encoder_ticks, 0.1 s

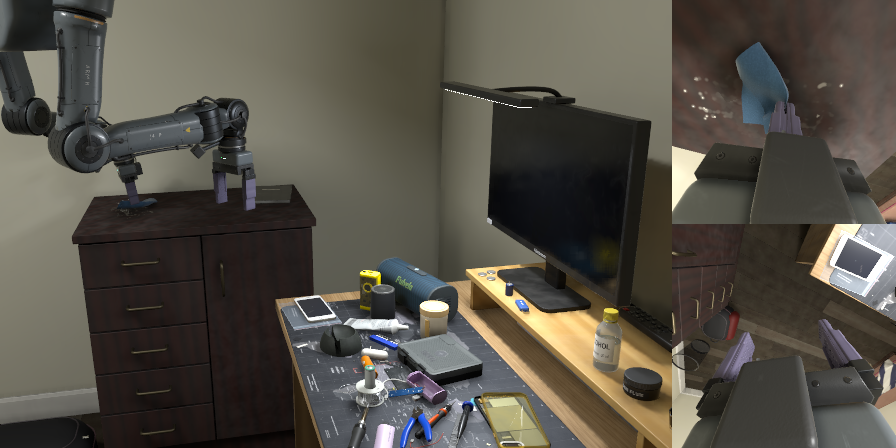R joints -15 -3 4 114 -10 -99 5, 345 -250 148, 0 0 -100, 0 -100 0, 94. L joints 7 5 26 69 -25 -71 -25, 451 401 22, 13 -6 -99, -39 -92 0, 2. Torso joints 668. Base. Camera -631 -1496 550, 70 66 -28, 68 -73 -2
1881,2015,2099,3344,1932,919,2105,94,2124,2108,2340,2839,1761,1241,1764,2,668,0,0,2048

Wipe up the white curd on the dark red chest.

1881,2015,2099,3344,1932,919,2105,94,2109,2095,2322,2862,1771,1237,1775,0,668,0,0,2048
